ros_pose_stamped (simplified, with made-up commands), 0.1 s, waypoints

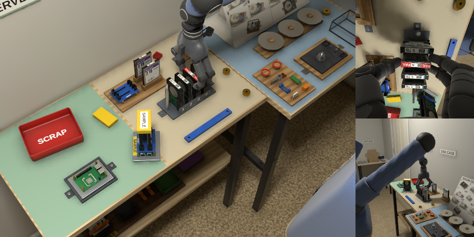R 693 114 101, 0 0 -100, -100 -7 0, 62, tips 0 -42 170, 15 42 172, -15 44 174. Camera -95 732 1170, 50 -36 -79, -58 -81 0
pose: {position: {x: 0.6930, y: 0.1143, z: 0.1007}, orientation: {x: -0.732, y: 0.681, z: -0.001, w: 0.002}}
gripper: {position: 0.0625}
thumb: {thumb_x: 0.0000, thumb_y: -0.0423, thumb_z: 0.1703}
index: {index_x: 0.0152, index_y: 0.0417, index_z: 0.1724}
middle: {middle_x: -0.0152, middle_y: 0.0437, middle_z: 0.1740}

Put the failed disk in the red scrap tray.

pose: {position: {x: 0.6926, y: 0.1146, z: 0.1013}, orientation: {x: -0.733, y: 0.680, z: -0.004, w: -0.002}}
gripper: {position: 0.0451}
thumb: {thumb_x: 0.0000, thumb_y: -0.0368, thumb_z: 0.1696}
index: {index_x: 0.0152, index_y: 0.0366, index_z: 0.1709}
middle: {middle_x: -0.0152, middle_y: 0.0367, middle_z: 0.1721}
